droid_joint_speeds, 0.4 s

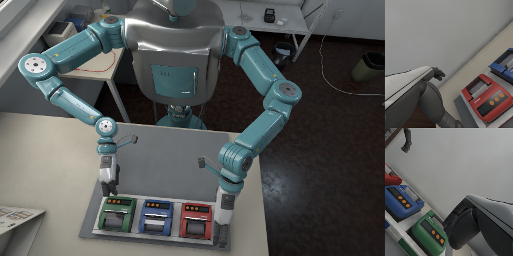R joints 103 41 -114 107 9 -53 101, 636 -151 121, 50 7 -86, 86 12 50, 0, tips 22 44 81, 17 47 124, 6 44 75. L joints 98 31 -86 73 62 -64 46, 689 193 163, 4 -1 -100, -100 2 -4, 96, tips 15 28 113, 21 -122 113, 4 -122 115. Torso joints 270. Base. Camera 789 96 830, -52 0 -85, -7 100 4

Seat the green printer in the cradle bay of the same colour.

[-0.20, -0.32, 0.09, -0.46, 0.06, -0.18, 0.08, 1.00, 0.000, 0.004, 0.000, 0.001, -0.003, 0.001, 0.000, 0.000, 0.000, 0.00, 0.00, 0.00, 0.00, 0.00, 0.00, 0.00, 0.00, 0.000, 0.000, 0.000, 0.000, 0.000, 0.000, 0.000, 0.000, 0.000, 0.001, 0.000, 0.000, 0.000]
